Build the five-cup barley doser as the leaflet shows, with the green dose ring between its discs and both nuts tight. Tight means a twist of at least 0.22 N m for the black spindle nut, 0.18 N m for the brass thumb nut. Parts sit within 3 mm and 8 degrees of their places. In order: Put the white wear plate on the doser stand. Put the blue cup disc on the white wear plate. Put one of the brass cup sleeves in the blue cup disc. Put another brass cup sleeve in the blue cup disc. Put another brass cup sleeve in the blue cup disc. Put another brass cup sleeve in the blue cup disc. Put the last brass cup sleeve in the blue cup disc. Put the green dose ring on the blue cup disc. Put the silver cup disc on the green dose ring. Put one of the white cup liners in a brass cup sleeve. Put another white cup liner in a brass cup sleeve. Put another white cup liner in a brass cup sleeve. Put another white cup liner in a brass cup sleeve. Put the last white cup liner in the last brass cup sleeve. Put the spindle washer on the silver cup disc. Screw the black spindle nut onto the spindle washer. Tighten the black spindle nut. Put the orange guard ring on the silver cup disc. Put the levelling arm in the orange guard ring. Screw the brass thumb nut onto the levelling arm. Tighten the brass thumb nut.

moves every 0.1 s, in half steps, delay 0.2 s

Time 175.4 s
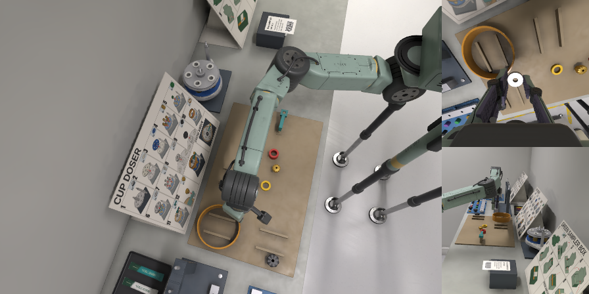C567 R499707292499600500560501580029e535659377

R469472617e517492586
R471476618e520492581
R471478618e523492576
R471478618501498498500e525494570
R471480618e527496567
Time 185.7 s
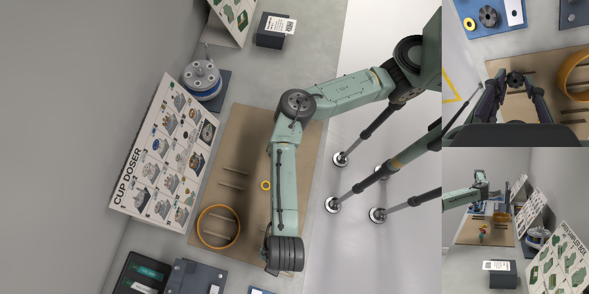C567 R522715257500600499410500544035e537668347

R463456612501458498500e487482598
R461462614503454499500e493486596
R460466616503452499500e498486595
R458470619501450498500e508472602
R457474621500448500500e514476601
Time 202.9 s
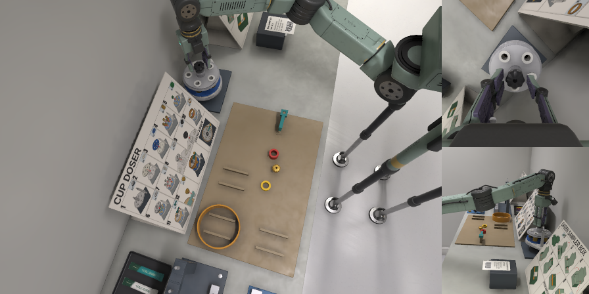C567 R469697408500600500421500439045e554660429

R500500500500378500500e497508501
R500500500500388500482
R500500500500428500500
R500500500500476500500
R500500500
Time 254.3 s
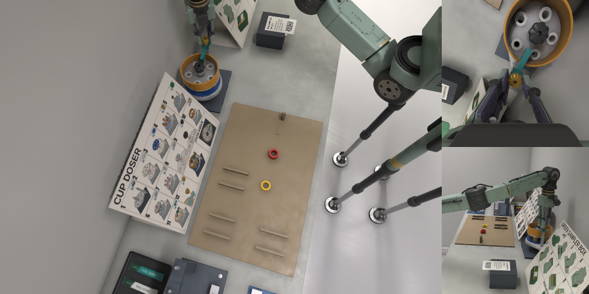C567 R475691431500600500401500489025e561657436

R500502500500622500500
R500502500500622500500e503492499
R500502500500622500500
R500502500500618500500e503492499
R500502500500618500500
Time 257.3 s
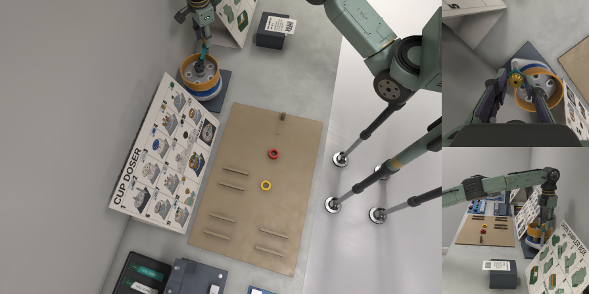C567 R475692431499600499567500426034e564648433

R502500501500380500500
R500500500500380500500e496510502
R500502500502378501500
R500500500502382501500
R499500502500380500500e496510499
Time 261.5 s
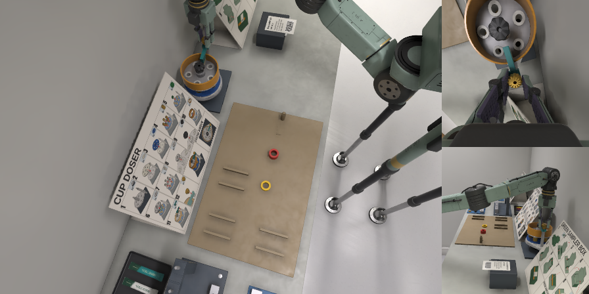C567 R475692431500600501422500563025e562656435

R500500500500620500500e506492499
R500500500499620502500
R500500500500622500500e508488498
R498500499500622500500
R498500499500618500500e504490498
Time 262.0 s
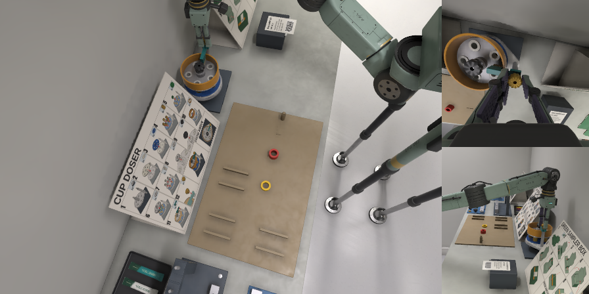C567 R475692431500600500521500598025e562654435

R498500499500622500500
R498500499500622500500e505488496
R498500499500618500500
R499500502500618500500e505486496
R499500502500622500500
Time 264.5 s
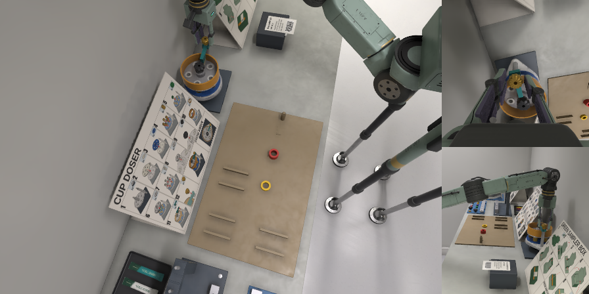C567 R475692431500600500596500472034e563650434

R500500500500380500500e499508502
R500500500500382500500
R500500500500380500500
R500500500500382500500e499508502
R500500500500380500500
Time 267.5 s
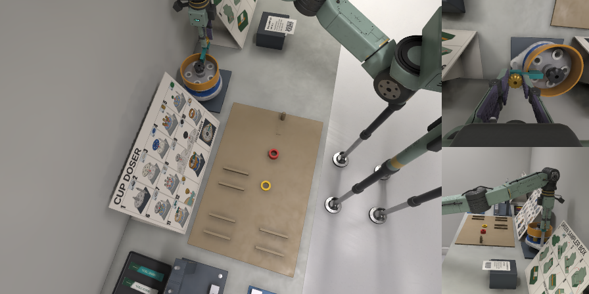C567 R475692431500600500456500410025e561659436

R500500500500622500500e501492498
R500500500500622500500
R500500500500620500500e501492498
R500500500500620500500
R500500500500620500500e499492497
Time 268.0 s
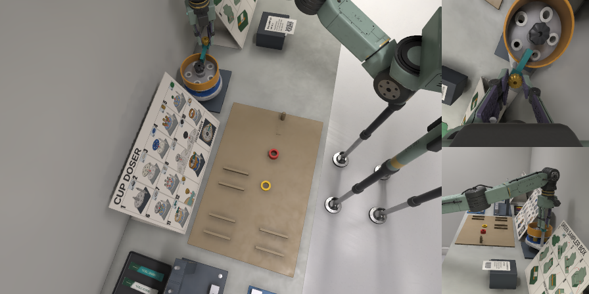C567 R475692431500600500400500500025e562657436

R500500500500622500500
R500500500500620500500e501492498
R500500500500618500500
R500500500500622500500e502490497
R500500500500620500500
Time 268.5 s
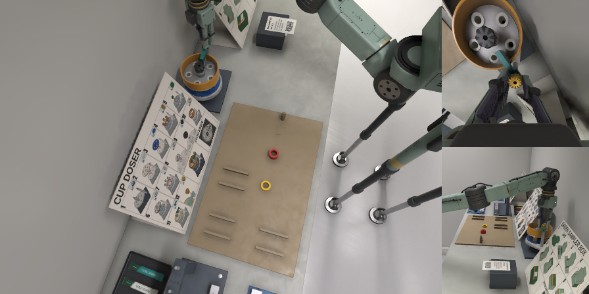C567 R475692431500600500446500584025e562656436

R500500500500618500500e504490498
R500500500500620500500
R500500500500620500500e504490498
R500500500500622500500
R500500500500620500500e507488497
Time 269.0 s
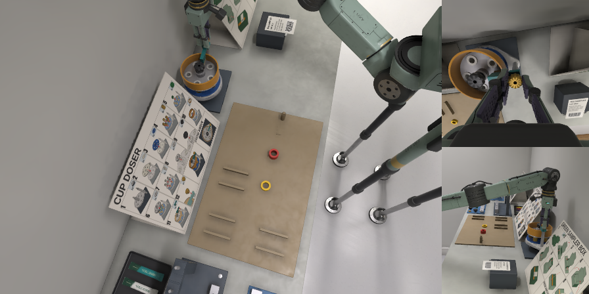C567 R475692431501600500552500585025e562654435

R500500500500618500500
R500500500500620500500e507486497
R500500500500620500500
R500502500500620500500
R500502500500618500500e505486496
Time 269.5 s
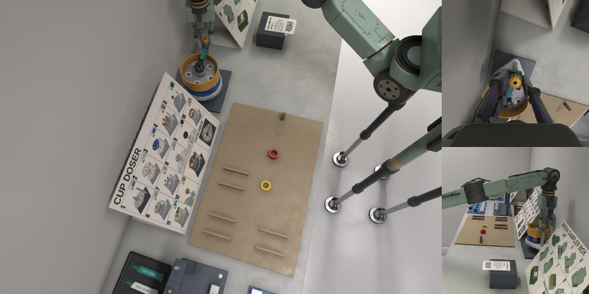C567 R475692431500600499598500479025e563650434

R500502500500622500500
R500502500500614500500
R500502500500568500500
R500500500500528500500
hold
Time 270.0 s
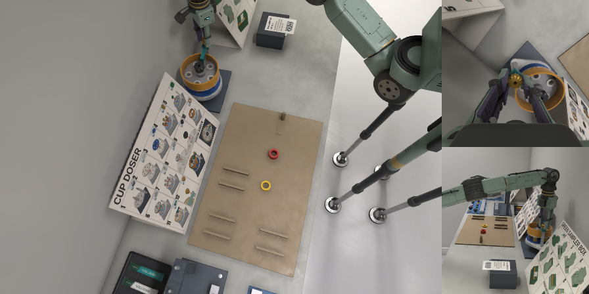C567 R475692431499600499539500408025e564648434

hold
R500500500500498500510
R500500500500498500509
hold
hold
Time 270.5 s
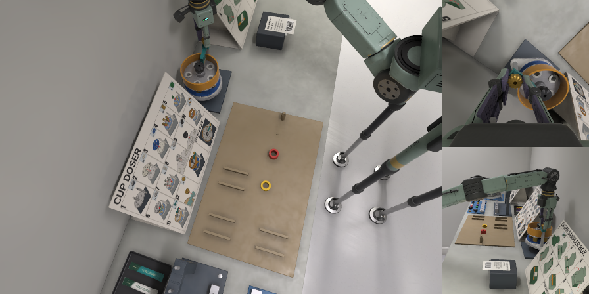C567 R475692431499600499537500407028e565648434

R500500500500492500500
R500500500500452500500e498500499
R500500500500406500500
R500500500500386500500e496510502
R500502500500382500500
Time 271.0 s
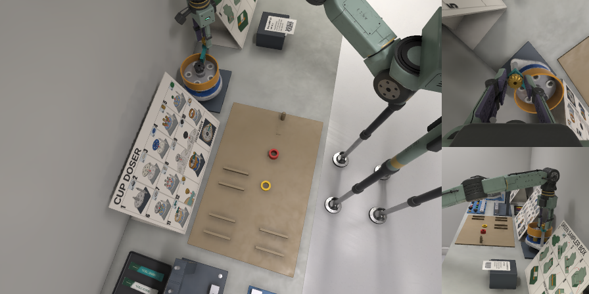C567 R475692431499600499559500419034e564648434

R500500500502380501500
R500500500502380501500e495510504
R500500500500378500500
R500500500500380500500e494508501
R500502500500382500500
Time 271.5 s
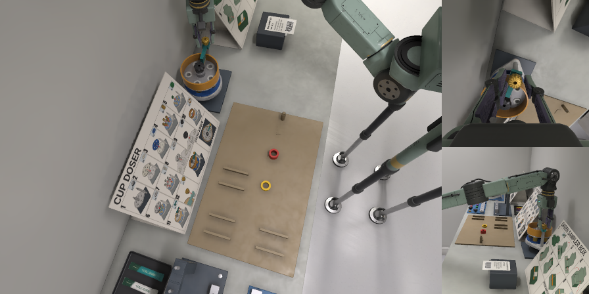C567 R475692431500600499596500529034e563652435

R500500500502380501500e494504501
R500500500500378500500
R500500500501378498500
R499502502500382500500e496508499
R499500502500380500500
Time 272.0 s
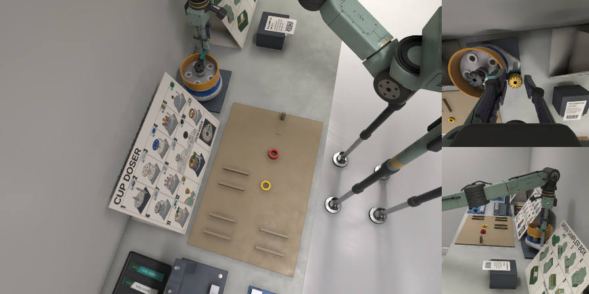C567 R475692431500600500517500599034e562655435

R500498500502380501500
R498500499502380501500e501504503
R500502500500380500500
R500500500500380500500
R500500500500382500500e499506502
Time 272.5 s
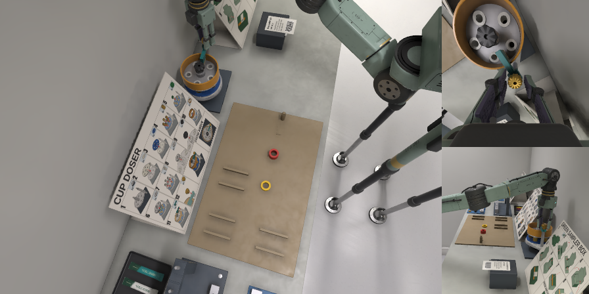C567 R475692431500600500425500566034e562656436

R500500500500382500500
R500500500500380500500e500502500
R500502500500378500500
R500500500500378500500
R500500500500380500500e502504501
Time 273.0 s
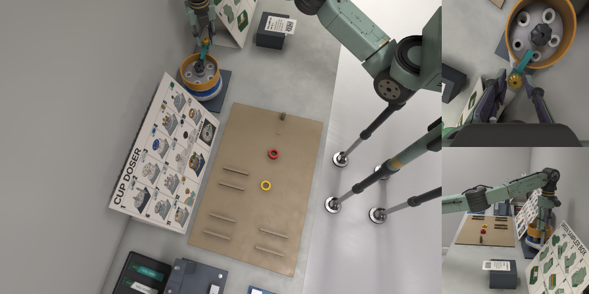C567 R475692431500600500407500462034e561658436

R500500500500378500500
R501498498500390500482
R501500498500430500500
Re502498501
hold
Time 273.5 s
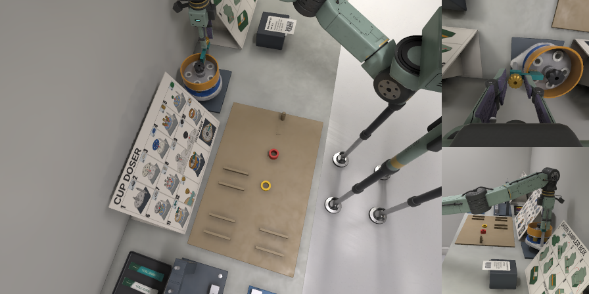C567 R475692431500600500490500400031e561660436

hold
hold
hold
hold
R499500502500550500500
R499500502500598500500e503494499
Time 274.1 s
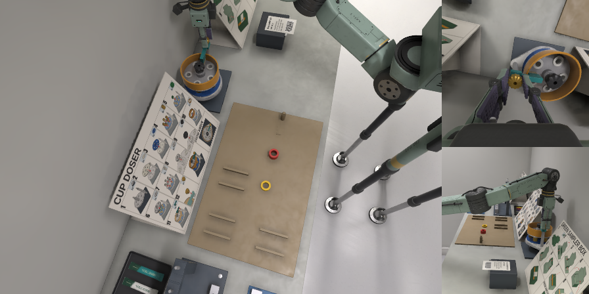C567 R475692431500600500491500400025e561660436

R499500502500618500500
R499500502500620500500e501494498
R499500502500620500500
R499500502502620501500e503490499
R500500500500622500500
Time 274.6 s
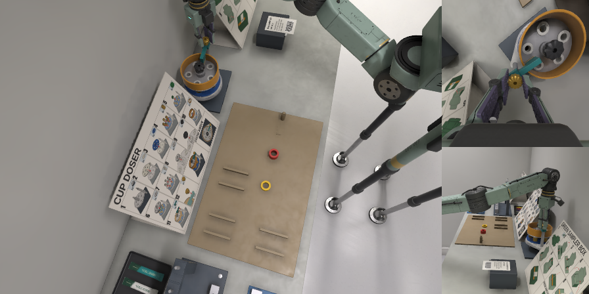C567 R475692431500600500411500455025e561659436

R500500500500622500500e501490498
R500500500500622500500
R500500500500620500500e501494498
R500500500500618500500
R500500500500618500500e499490497
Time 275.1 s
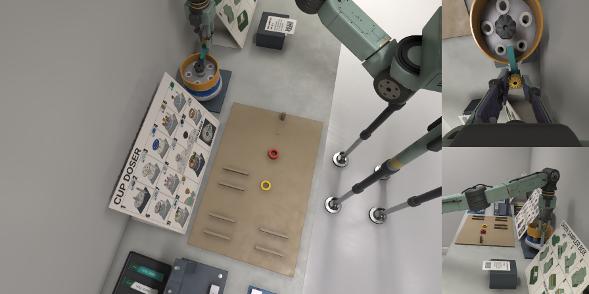C567 R475692431500600500421500562025e562657436

R500500500500620500500
R500500500500620500500e504490498
R500500500500620500500
R500500500500620500500e502488497
R500500500500622500500
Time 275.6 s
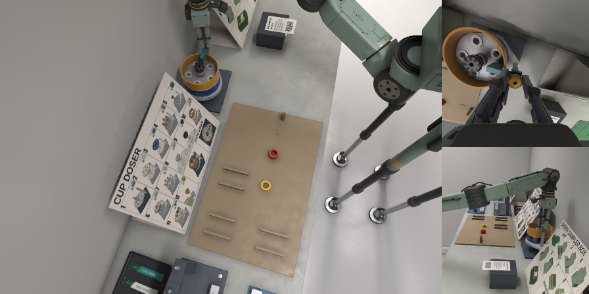C567 R475692431500600500520500598025e562655436

R500500500500622500500e502490497
R500500500500622500500
R500500500500620500500e504488498
R500500500500622500500
R500500500500620500500e505486496
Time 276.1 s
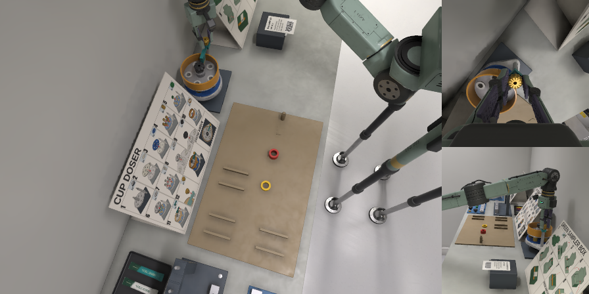C567 R475692431500600500597500524025e563652435

R500500500500622500500
R500500500500618500500e505486496
R500500500500618500500
R500500500500612500500e503486495
R500500500500572500500
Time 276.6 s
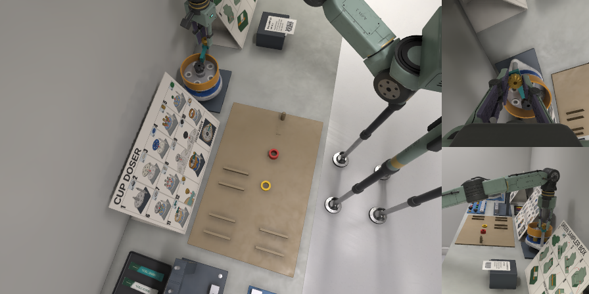C567 R475692431500600500573500431025e564649434

R500500500500526500500
hold
hold
R500500500500500500510
R500500500500500500509
hold
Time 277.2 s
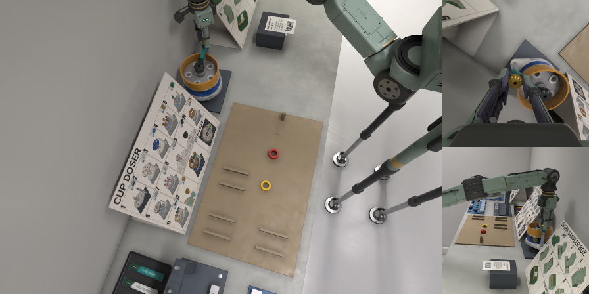C567 R475693431500600500538500407025e564647434

hold
R500500500500476500500
R500500500500432500500
R499500502500400500500e499510502
R500500500500390500500
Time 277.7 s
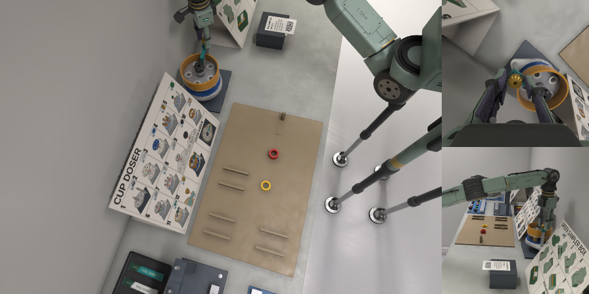C567 R475693431500600500549500413034e564649434

R500500500500388500500
R500500500500390500500e498510503
R500500500500392500500
R500500500500392500500
R500502500500388500500e498508503
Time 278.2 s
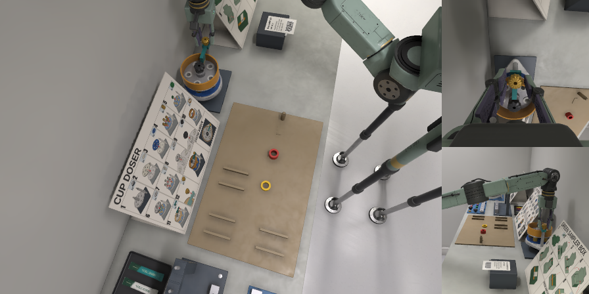C567 R475692431500600500600500496034e563651435

R500500500500392500500
R500498500500390500500
R500500500500388500500e497508501
R500502500500388500500
R500500500502390501500e499504502
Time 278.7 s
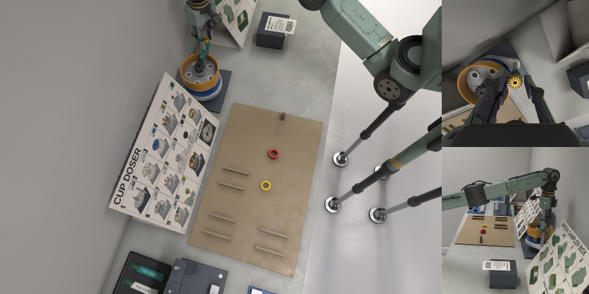C567 R475692431500600499555500583034e562654435

R500500500500390500500
R499500502500392500500
R498500499500390500500e500504500
R500502500502390501500
R500500500502388501500
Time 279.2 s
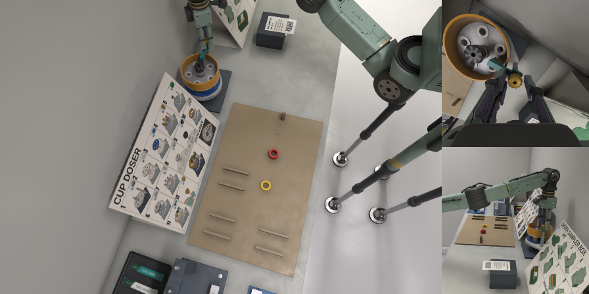C567 R475693431500600500457500590034e562656436

R500500500500388500500e497506501
R500500500500390500500
R500500500500392500500e500500500
R500500500500416500482
R500500500500458500500
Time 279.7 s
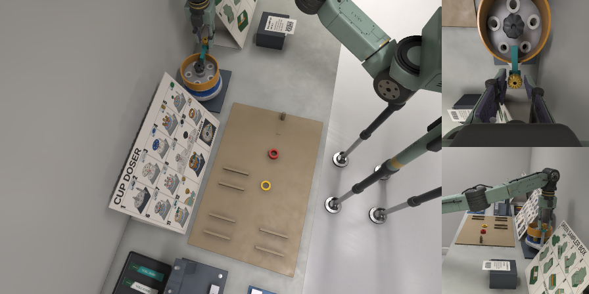C567 R475693431500600500400500509034e562658436

hold
hold
hold
hold
hold
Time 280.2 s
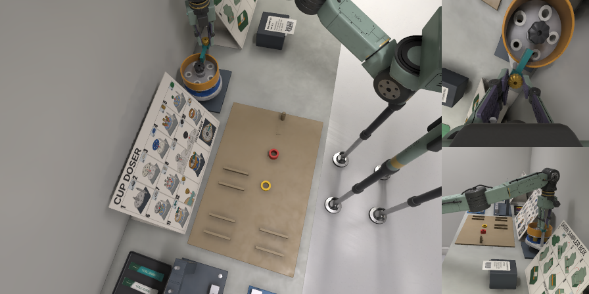C567 R475693431500600500402500480025e562658436

hold
R500500500500530500500
R500500500500558500500
R500500500500568500500
R499500502500570500500e501492498
R499500502500570500500
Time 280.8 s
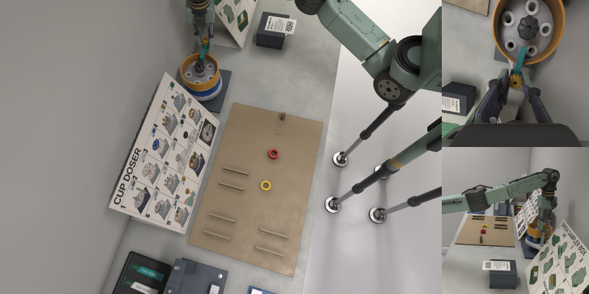C567 R475693431500600500400500508025e562658436

R499500502500572500500
R499500502500572500500
R499500502500572500500e499492497
R499500502500572500500
R499500502500572500500
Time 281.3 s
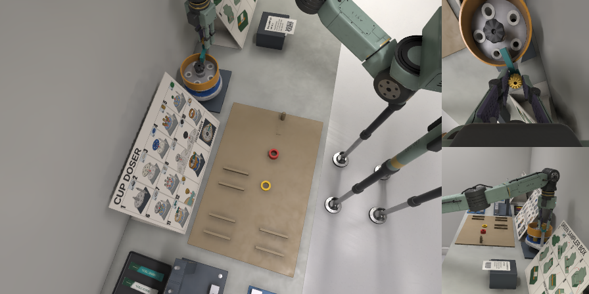C567 R475693431500600500431500572025e562657436

R499500502500572500500
R499498502500572500500e499494497
R499498502500570500500
R499498502500572500500e502490497
R499498502500572500500
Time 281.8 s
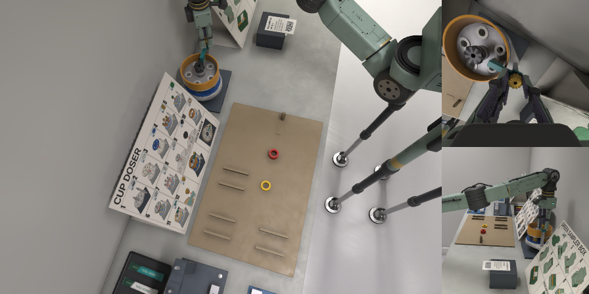C567 R475693431500600500484500599025e562656436

R499498502500572500500
R499498502500570500500e504492498
R499498502500570500500
R499498502500554500500
R500500500500472500500
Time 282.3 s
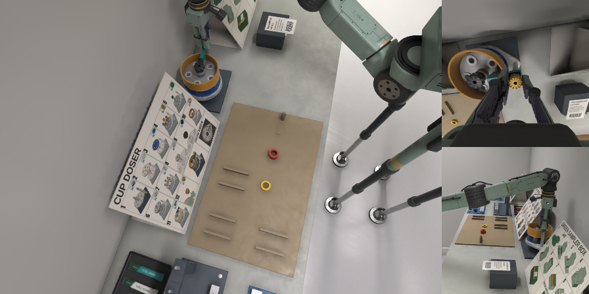C567 R475693431500600500553500585025e562654435

hold
hold
hold
hold
R503500499501510498500
R503500499501520498500
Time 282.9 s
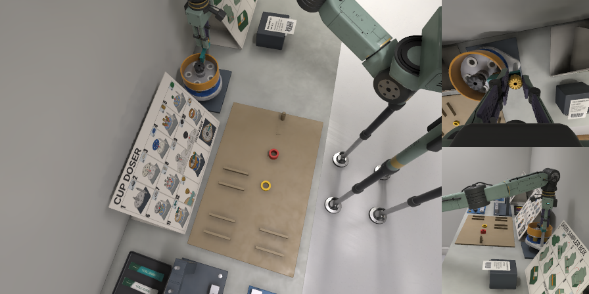C567 R475693431500600500543500590025e562655436

R503500499500526500500e503492499
R503500499500528500500
R503500499500528500500
R501500498498526499500
R501500498498518499500
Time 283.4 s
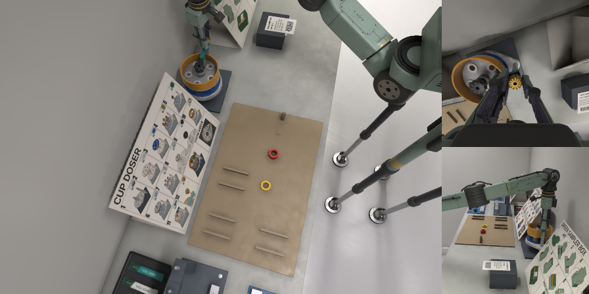C567 R475693431500600500560500580025e563654436

hold
hold
R501500498500510500500
R501500498500520500500
R500500500500526500500
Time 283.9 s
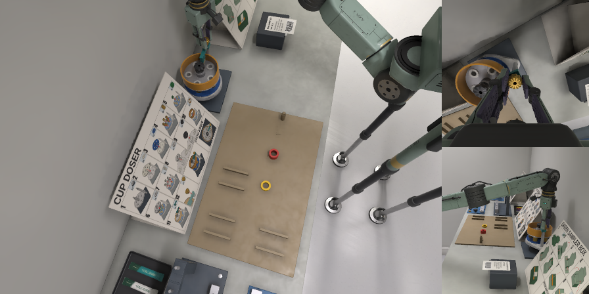C567 R475693431500600500568500573025e563654436

R500500500500524500500
R500500500500516500500
hold
hold
R500500500500512500500e501492498
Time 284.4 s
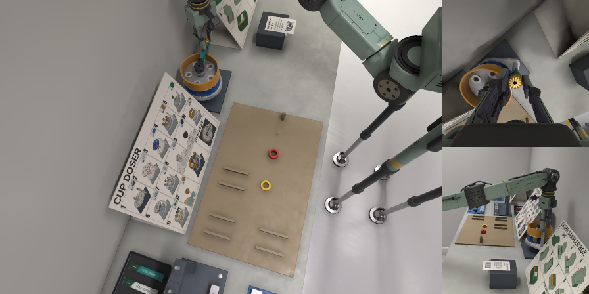C567 R475693431500600500579500561025e563654436

R500500500500522500500
R500500500500524500500
R499500502500522500500
R499500502500516500500
hold
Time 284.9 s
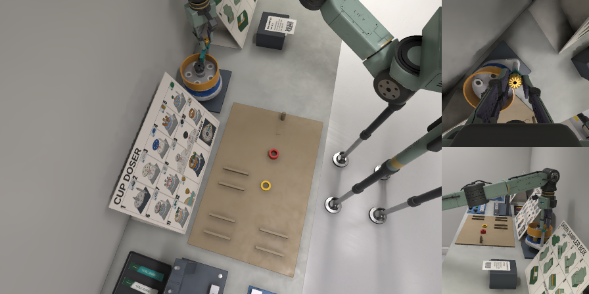C567 R475693431500600500586500551025e563653435

hold
R499500502502500501510
hold
hold
hold
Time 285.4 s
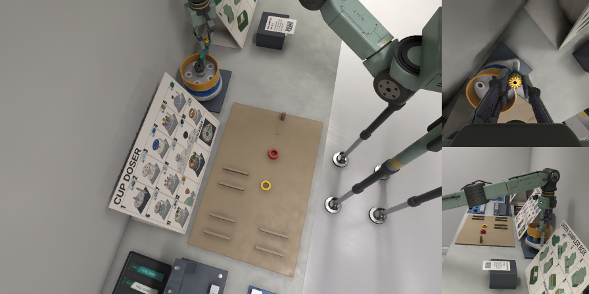C567 R475693431500600500589500545027e563653435

R500500500500494500500
R500500500500456500500
R500500500498416499500e496506499
R500500500498396499500
R500500500500394500500e497506501
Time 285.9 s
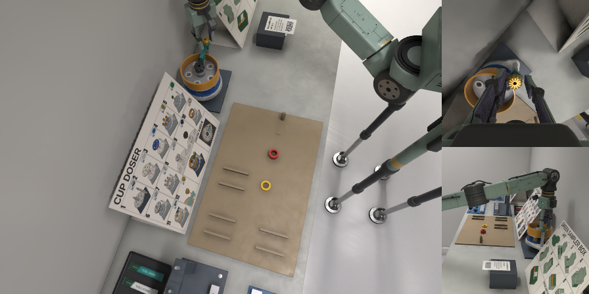C567 R475693431500600500577500564035e563654435

R500500500500392500500
R500500500500400500481
R498500499500436500500e500502500
hold
R500500500
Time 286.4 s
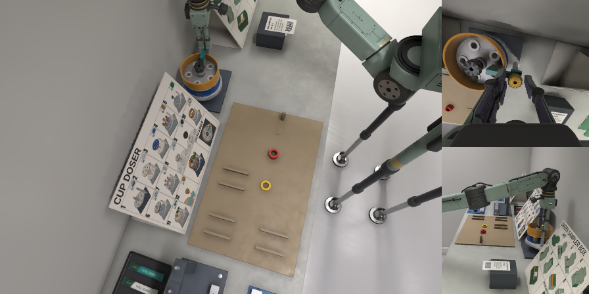C567 R475693431501600500494500600032e562656436

R500500500500500500500
hold
hold
hold
R501500498500530500500
R501500498500558500500
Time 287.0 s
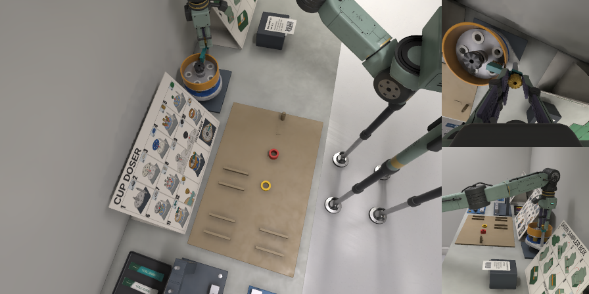C567 R475693431501600500490500599025e562655436

R501500498500570500500e503494499
R501500498500568500500
R500500500500552500500
R500500500500534500500
R499500502500526500500
